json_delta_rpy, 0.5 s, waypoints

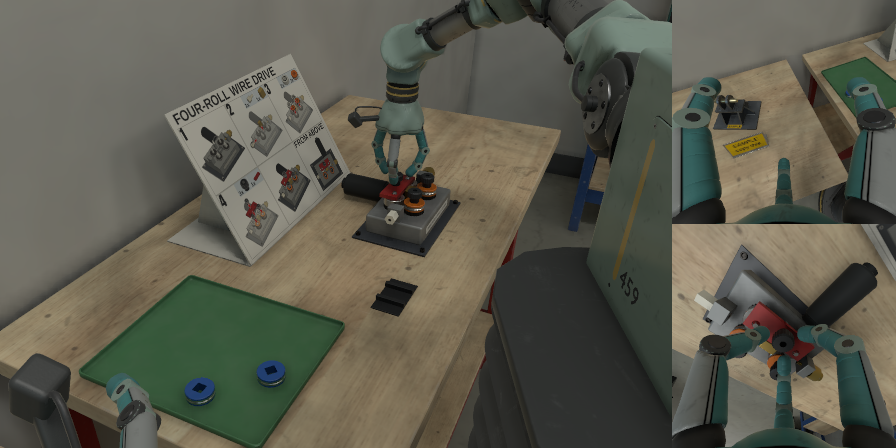R 248 -729 104, 1 1 -100, -23 -97 -1, 38, tips 0 -27 147, 23 13 147, -23 14 147. L 503 145 305, 69 -54 -47, -42 -84 35, 142, tips 0 82 147, 71 -41 147, -71 -41 147. Base. Camera 319 345 624, 4 -86 -51, -100 -5 0

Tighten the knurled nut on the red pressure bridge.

{"right": {"position": {"x": 0.1, "y": -0.1, "z": -4.8}, "rotation": {"roll": 0.2, "pitch": 0.1, "yaw": 28.7}, "thumb": {"thumb_x": 0.0, "thumb_y": -0.5, "thumb_z": -0.6}, "index": {"index_x": -0.3, "index_y": -0.6, "index_z": -0.3}, "middle": {"middle_x": -0.5, "middle_y": 0.1, "middle_z": 0.0}}, "left": {"position": {"x": 0.1, "y": -0.1, "z": 0.0}, "rotation": {"roll": -0.1, "pitch": 0.0, "yaw": 0.0}}, "base": {"forward": -0.1, "left": 0.0, "turn_left": 0.0}}
